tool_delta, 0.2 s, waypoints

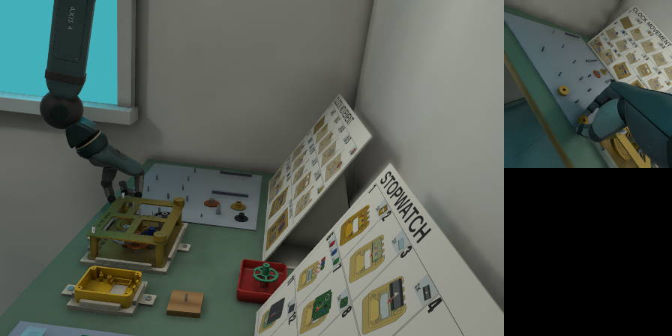R -236 411 855, 0 100 0, 97 0 26, 8, tips 15 29 124, 15 61 125, 7 44 69. Base. Camera 1230, 3 33 94, 100 -10 0

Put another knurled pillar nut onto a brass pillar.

R500500496500500500492t500508498i501492498m500500497 B500500500
